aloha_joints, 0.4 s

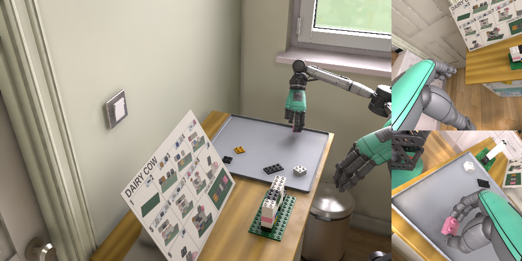R joints -45 72 74 79 116 -108 -97, 310 -585 45, 2 -1 -100, 21 98 0, 30, tips 15 22 125, 24 67 125, 7 67 125, -10 40 66, -22 39 59. L joints 148 43 -70 116 106 -110 76, 349 95 346, 0 0 -100, -100 0 0, 96, tips 15 12 123, 21 -106 124, 4 -106 125, -13 -107 122, -28 -104 102. Torso joints 159. Base. Camera 691 751 909, 1 -84 -54, -100 2 -5
[2.584, 0.753, -1.224, 2.019, 1.859, -1.916, 1.334, 1.00, 0.015, 0.012, 0.123, 0.021, -0.106, 0.124, 0.004, -0.106, 0.125, -0.013, -0.107, 0.122, -0.028, -0.104, 0.102, -0.783, 1.264, 1.291, 1.375, 2.021, -1.892, -1.687, 0.31, 0.015, 0.022, 0.125, 0.024, 0.067, 0.125, 0.007, 0.067, 0.125, -0.010, 0.040, 0.066, -0.022, 0.039, 0.059, 0.159, 0.000, 0.000, 0.000]

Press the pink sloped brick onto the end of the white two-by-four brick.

[2.583, 0.754, -1.225, 2.021, 1.859, -1.915, 1.335, 1.00, 0.015, 0.012, 0.123, 0.021, -0.106, 0.124, 0.004, -0.106, 0.125, -0.013, -0.107, 0.122, -0.028, -0.104, 0.102, -0.772, 1.246, 1.372, 1.580, 2.045, -1.756, -1.291, 0.13, 0.016, 0.035, 0.122, 0.023, 0.063, 0.124, 0.006, 0.063, 0.123, -0.010, 0.040, 0.063, -0.021, 0.039, 0.056, 0.160, 0.000, 0.000, 0.000]
